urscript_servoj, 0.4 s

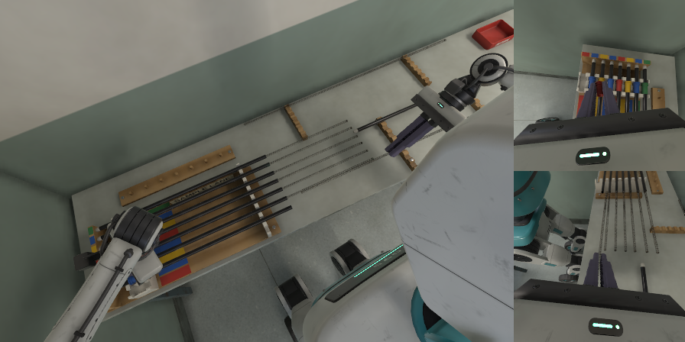R joints 40 94 -55 112 -45 68 -76, 326 -292 92, -3 71 -70, 98 -12 -17, 6. L joints 121 65 -126 119 74 -97 -31, 409 437 121, 9 50 -86, 98 11 16, 16. Torso joints 268. Base. Camera 201 147 775, 37 -13 -92, -50 -86 -8
servoj([0.7009, 1.6393, -0.9676, 1.9520, -0.7940, 1.1813, -1.3205]) # right
rq_move(244) # right
servoj([2.1070, 1.1406, -2.1983, 2.0809, 1.2859, -1.7009, -0.5444]) # left
rq_move(223) # left
set_torso([0.268])
set_base([0.000, 0.000, 0.0000])

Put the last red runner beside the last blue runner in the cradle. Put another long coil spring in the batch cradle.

servoj([0.6636, 1.6079, -0.9965, 1.9987, -0.8350, 1.1223, -1.2890]) # right
rq_move(255) # right
servoj([2.0902, 1.1488, -2.2906, 2.2221, 1.1439, -1.8299, -0.6477]) # left
rq_move(231) # left
